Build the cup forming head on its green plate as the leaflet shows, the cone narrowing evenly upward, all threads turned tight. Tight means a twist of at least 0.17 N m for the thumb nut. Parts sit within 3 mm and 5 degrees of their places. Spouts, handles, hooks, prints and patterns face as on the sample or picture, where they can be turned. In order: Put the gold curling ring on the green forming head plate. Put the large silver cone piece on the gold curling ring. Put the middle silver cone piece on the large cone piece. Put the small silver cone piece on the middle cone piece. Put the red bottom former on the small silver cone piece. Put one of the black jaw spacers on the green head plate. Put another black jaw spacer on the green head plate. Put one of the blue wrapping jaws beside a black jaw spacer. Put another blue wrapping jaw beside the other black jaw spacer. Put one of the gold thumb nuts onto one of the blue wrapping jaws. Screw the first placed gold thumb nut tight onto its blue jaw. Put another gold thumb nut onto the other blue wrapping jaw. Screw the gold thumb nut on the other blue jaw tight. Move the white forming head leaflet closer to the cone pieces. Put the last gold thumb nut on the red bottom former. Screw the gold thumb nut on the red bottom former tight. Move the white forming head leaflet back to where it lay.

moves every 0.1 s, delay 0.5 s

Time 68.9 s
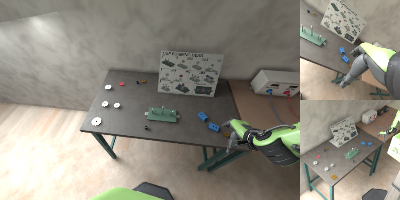C552 R580633304500600500524500597096t515488623i521606624m504606625r487607622e605519270

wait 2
Ri501500500r500489501
Ri502500500m501500500r500458494
Ri502500500m502500500r502437467
Rm502500500r503450448
Rr502479458
Rr501496480
Rr500499493
Rt500501500i500498501m500499500r500500494
R502499499t500509501i500488501m500491500r500501496
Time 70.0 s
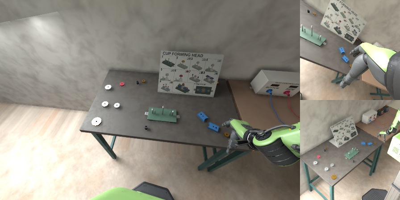C552 R580633304500600500524500597096t515488623i523605624m505606625r488550602e605519270

R505499498501500500500t500511501i500486501m500488500
R510498495502500500500t500513501i501489500m500488500
R514498493504500500500t500505500i501497500m500495500
R516499491505500500500t500502500m500499500
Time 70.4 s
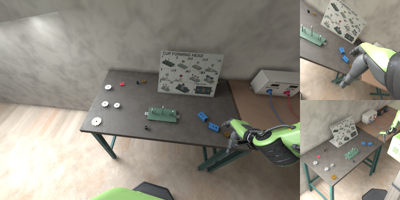C552 R580633304500600500524500597096t515488623i523605624m506606625r490539569e605519270

R517500490506500500500t500509501i500495500m500495500r500500499
R515502489506500500500t500502500i500499500m500497500r500499500
R511504490506499500500t500509500i499498500m500496500r500500499
R507505490507499500500t500497500i500502500m501500500r500500501
